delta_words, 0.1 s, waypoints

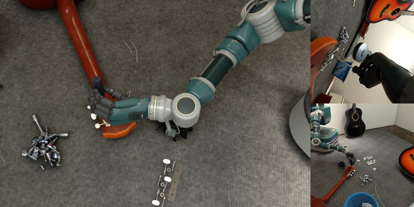R -72 843 457, -71 19 67, -70 -8 -71, 19, tips 5 29 123, 22 61 125, 4 63 126, -13 64 123, -27 63 109. Camera 1004, 7 88 46, 100 -8 0

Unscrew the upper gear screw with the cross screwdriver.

R left 4 down 2 away 2 tipaway 4 cw 40 tipright 7 close 15t504522493i499488495m501493498r499497499l500500500
